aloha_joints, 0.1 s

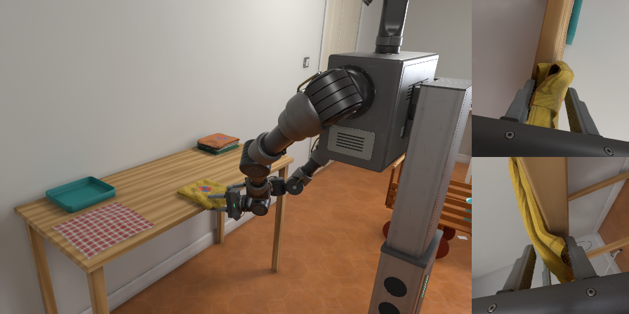R joints 38 9 -107 37 44 15 -9, 612 -24 8, 68 72 -13, -18 -1 -98, 42. L joints 51 -11 -134 41 -23 -85 69, 611 91 8, 91 37 -17, 18 1 98, 42. Torso joints 841. Base. Camera -261 991 692, 60 -72 -36, -76 -65 3
[0.884, -0.192, -2.336, 0.723, -0.401, -1.477, 1.208, 0.38, 0.665, 0.154, -1.869, 0.640, 0.769, 0.257, -0.149, 0.38, 0.841, 0.000, 0.000, 0.000]

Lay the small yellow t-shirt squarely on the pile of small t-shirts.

[0.884, -0.193, -2.339, 0.724, -0.400, -1.484, 1.209, 0.36, 0.671, 0.165, -1.877, 0.666, 0.770, 0.243, -0.154, 0.35, 0.841, 0.000, 0.000, 0.000]
